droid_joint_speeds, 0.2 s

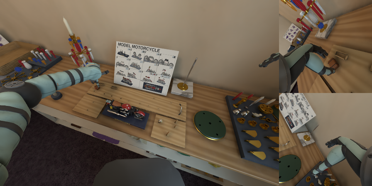R joints -18 90 57 114 124 -101 52, 376 -456 1149, 0 0 -100, 100 0 0, 81, tips 13 -10 103, 18 89 104, 3 90 105. L joints 77 44 -83 63 73 -81 119, 654 293 834, 0 0 -100, -69 -73 0, 46, tips 13 -10 105, 20 -68 106, 6 -69 105. Torso joints 243. Base. Head -2 44. Camera 139 -4 1362, 62 -2 -78, -3 -100 0

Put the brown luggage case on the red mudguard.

[0.00, 0.00, 0.00, 0.00, 0.00, 0.00, 0.00, 0.00, 0.000, 0.000, 0.000, 0.000, 0.000, 0.000, 0.000, 0.000, 0.000, -0.13, -0.12, -0.02, -0.18, -0.15, 0.18, -0.03, 0.43, 0.000, 0.000, 0.000, 0.000, 0.000, 0.000, 0.000, 0.000, 0.000, 0.000, 0.000, 0.000, 0.00, 0.00, 0.00]
